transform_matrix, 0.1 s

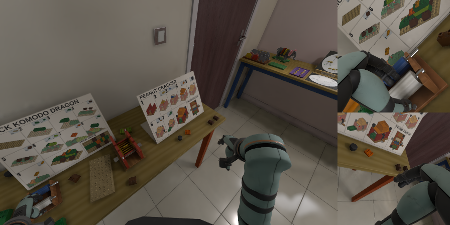R 360 -187 972, -3 0 -100, 100 0 -3, 81, tips 13 -10 103, 18 89 104, 3 90 105. L 208 499 815, 23 20 -95, -71 -63 -31, 36, tips 12 -15 105, 18 -63 106, 3 -64 105. Base. Head 2 40. Camera 118 5 1417, 71 3 -70, 4 -100 0
right matrix: 0.001 1.000 -0.028 0.360 1.000 -0.001 -0.004 -0.187 -0.004 -0.028 -1.000 0.972; gripper: 0.081; thumb: 0.013 -0.010 0.103; index: 0.018 0.089 0.104; middle: 0.003 0.090 0.105
left matrix: 0.662 -0.714 0.230 0.208 -0.750 -0.630 0.204 0.499 -0.001 -0.307 -0.952 0.815; gripper: 0.036; thumb: 0.012 -0.015 0.105; index: 0.018 -0.063 0.106; middle: 0.003 -0.064 0.105
base: 0.000 0.000 0.000
head: 0.037 0.698

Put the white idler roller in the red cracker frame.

right matrix: 0.001 1.000 -0.028 0.360 1.000 -0.001 -0.003 -0.187 -0.003 -0.028 -1.000 0.972
left matrix: 0.661 -0.714 0.230 0.209 -0.750 -0.629 0.204 0.500 -0.001 -0.308 -0.951 0.810; thumb: 0.013 -0.016 0.105
